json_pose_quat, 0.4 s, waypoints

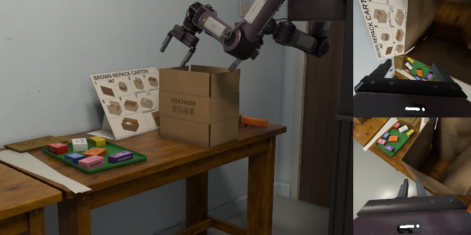R 343 101 313, 51 36 -78, 48 -87 -9, 20. L 605 121 348, 47 20 -86, -88 8 -47, 110. Base. Camera -505 1778 520, 54 -82 -21, -84 -55 0
{"right": {"position": [0.343, 0.101, 0.313], "rotation": [0.122, -0.919, -0.220, -0.305], "gripper": 0.020}, "left": {"position": [0.605, 0.121, 0.348], "rotation": [0.250, -0.673, 0.690, -0.096], "gripper": 0.110}, "base": [0.000, 0.000, 0.000]}

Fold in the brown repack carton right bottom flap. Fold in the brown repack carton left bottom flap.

{"right": {"position": [0.353, 0.120, 0.282], "rotation": [0.103, -0.901, -0.289, -0.307]}, "left": {"position": [0.627, 0.093, 0.276], "rotation": [0.128, -0.643, 0.754, -0.047]}}
